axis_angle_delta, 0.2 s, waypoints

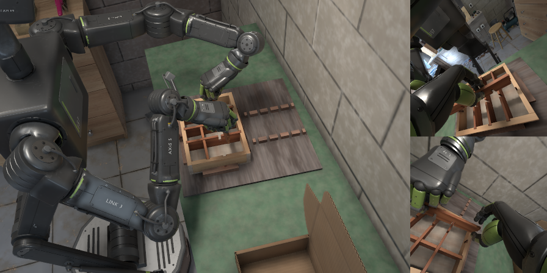R 468 -41 176, 16 10 -98, 99 0 16, 26, tips 15 26 124, 24 67 125, 6 68 125, -10 41 65, -21 39 59. L 469 108 148, -12 -1 -99, 99 12 -12, 2, tips 15 -37 124, 24 -53 125, 5 -54 125, -10 -42 56, -22 -42 51. Base. Camera 389 -744 1021, 3 62 -78, 98 -17 -10

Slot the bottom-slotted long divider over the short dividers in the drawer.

right position: 0.0 0.3 0.0; thumb: 0.0 0.0 0.0; index: 0.0 0.1 0.0; middle: 0.0 0.0 0.0; ring: 0.0 0.0 0.0; little: 0.0 0.0 0.0
left position: 0.1 0.1 -0.1; rotation: 0.09 0.00 -1.00 7.2; gripper: 0.0; thumb: 0.3 -2.2 -0.9; index: -0.3 1.2 -0.5; middle: 0.0 1.0 -0.6; ring: 0.0 0.0 0.1; little: 0.1 0.0 0.0
base: 0.0 0.0 0.0
